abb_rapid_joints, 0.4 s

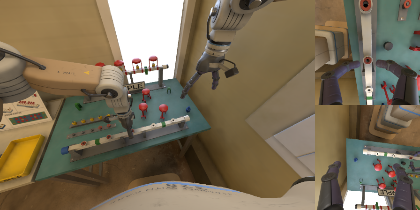R joints 141 22 -126 102 -67 42 62, 385 -223 311, 0 0 -100, -22 98 0, 126, tips 0 -74 146, 0 74 147. L joints 102 2 -114 92 -66 10 8, 370 82 99, 0 0 -100, 99 14 0, 34, tips 0 27 130, 0 -24 131. Torso joints 541. Base. Camera 97 -13 588, 65 -10 -75, -15 -99 0
T_ROB_R: MoveAbsJ [141.1,21.8,-125.6,102.1,-66.9,41.8,61.7], vmax, fine, tool0;
T_ROB_R: g_MoveTo 126.1;
T_ROB_R: Set_thumb [0.0,-74.4,146.1];
T_ROB_R: Set_index [0.0,73.7,146.7];
T_ROB_L: MoveAbsJ [101.9,2.0,-114.0,92.5,-65.9,9.9,8.5], vmax, fine, tool0;
T_ROB_L: g_MoveTo 34.2;
T_ROB_L: Set_thumb [0.0,26.8,130.2];
T_ROB_L: Set_index [0.0,-24.0,130.9];
Set_torso [541.1];
Set_base [0.0,0.0,0.0];

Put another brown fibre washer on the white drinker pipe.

T_ROB_R: Set_index [0.0,73.6,146.8];
T_ROB_L: MoveAbsJ [104.2,13.1,-114.6,93.5,-67.7,11.6,7.6], vmax, fine, tool0;
T_ROB_L: g_MoveTo 30.0;
T_ROB_L: Set_thumb [0.0,23.5,130.3];
T_ROB_L: Set_index [0.0,-23.2,131.0];
